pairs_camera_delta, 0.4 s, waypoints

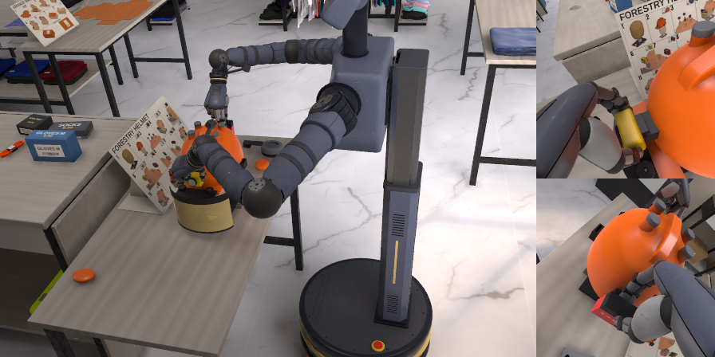R -157 -203 1868, 12 79 60, -19 61 -77, 17, tips 12 30 124, 20 63 125, 7 63 125, -10 43 56, -22 42 51. L -236 -4 1637, 18 53 83, 96 8 -26, 47, tips 15 -16 124, 25 -79 125, 5 -78 124, -10 -43 56, -22 -42 51. Base. Camera 1163, -9 -81 -58

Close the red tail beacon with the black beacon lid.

R: position x=-2 y=-6 z=-4 rotation rx=+0.2 ry=+0.0 rz=-0.7 grip=-15 thumb thumb_x=+6 thumb_y=+43 thumb_z=-23 index index_x=+0 index_y=-21 index_z=-9 middle middle_x=-2 middle_y=-17 middle_z=-8 ring ring_x=+0 ring_y=+0 ring_z=+0 little little_x=+0 little_y=+0 little_z=+0 | L: position x=+0 y=+3 z=+3 rotation rx=-0.4 ry=+0.3 rz=-0.5 grip=-15 thumb thumb_x=+5 thumb_y=-46 thumb_z=-17 index index_x=-3 index_y=+25 index_z=-6 middle middle_x=+1 middle_y=+23 middle_z=-7 ring ring_x=+0 ring_y=+0 ring_z=+0 little little_x=+0 little_y=+0 little_z=+0 | base forward=+0 left=+0 turn_left=+0.0
